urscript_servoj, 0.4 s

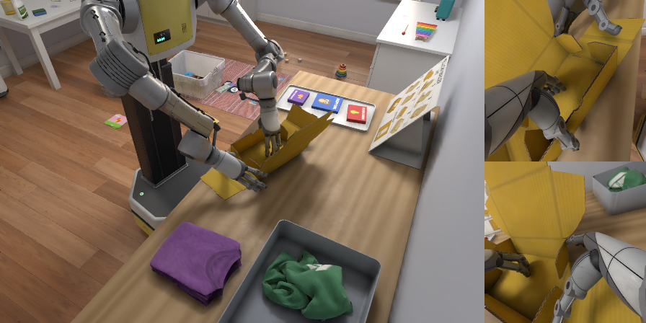R joints 86 45 -126 108 155 28 19, 576 -96 808, -10 75 -66, 98 -5 -21, 104, tips 6 -36 117, 38 129 127, 6 148 124, -12 144 108. L joints 31 30 -55 113 28 -82 38, 525 69 789, -19 12 -97, -83 51 23, 104, tips 9 11 132, 25 -110 134, 6 -115 132, -11 -116 129. Torso joints 749. Base. Camera 1130 -756 1633, -48 55 -68, 75 66 0
servoj([1.4928, 0.7873, -2.2042, 1.8877, 2.7104, 0.4923, 0.3244]) # right
rq_move(0) # right
set_thumb([0.006, -0.036, 0.117]) # right
set_index([0.038, 0.129, 0.127]) # right
set_middle([0.006, 0.148, 0.124]) # right
set_ring([-0.012, 0.144, 0.108]) # right
servoj([0.5380, 0.5284, -0.9644, 1.9793, 0.4965, -1.4304, 0.6681]) # left
rq_move(0) # left
set_thumb([0.009, 0.011, 0.132]) # left
set_index([0.025, -0.110, 0.134]) # left
set_middle([0.006, -0.115, 0.132]) # left
set_ring([-0.011, -0.116, 0.129]) # left
set_torso([0.749])
set_base([0.000, 0.000, 0.0000])

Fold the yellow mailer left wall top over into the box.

servoj([1.5683, 0.7216, -2.2218, 1.8738, 2.8290, 0.4111, 0.3847]) # right
set_thumb([0.006, -0.037, 0.115]) # right
set_index([0.038, 0.128, 0.127]) # right
servoj([0.5494, 0.5215, -0.9726, 1.9447, 0.5288, -1.4499, 0.6587]) # left
rq_move(37) # left
set_thumb([0.008, 0.006, 0.133]) # left
set_index([0.024, -0.106, 0.137]) # left
set_middle([0.006, -0.108, 0.136]) # left
set_ring([-0.011, -0.106, 0.131]) # left
set_torso([0.748])
set_base([0.000, 0.000, -0.0008])
